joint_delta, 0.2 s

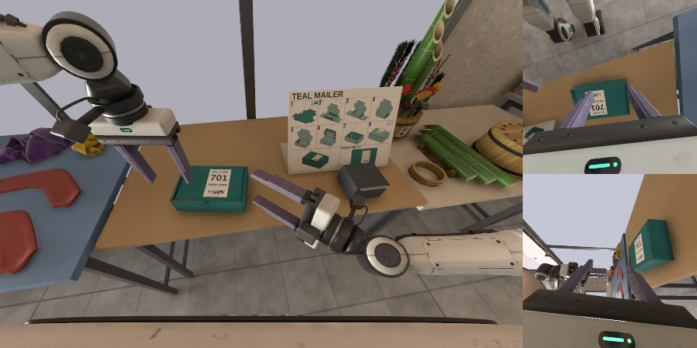R joints 59 57 -105 138 126 35 -158, 382 6 208, 59 81 -6, -10 0 -99, 80. L joints 115 51 -106 114 105 -87 59, 410 220 219, 1 0 -100, 2 100 0, 80. Torso joints 358. Base. Head 0 50. Camera 147 0 542, 64 0 -77, 0 -100 0

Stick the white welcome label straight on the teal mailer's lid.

R507514504509503491506500 L508509504502509485494500 E501500
